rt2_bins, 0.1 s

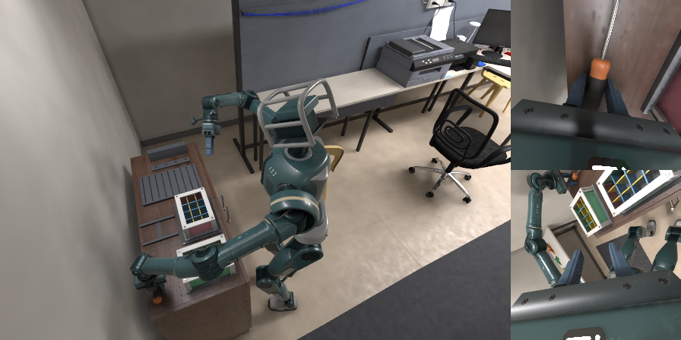R 390 -93 1185, -1 66 -75, 1 -75 -66, 44. L 579 355 825, -1 0 -100, -95 -32 0, 32. Base. Camera 141 758 1975, 4 -69 -72, -100 -6 -1

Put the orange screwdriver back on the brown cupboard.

0 128 128 128 128 128 128 154 128 128 126 128 127 128 255 128 128 128
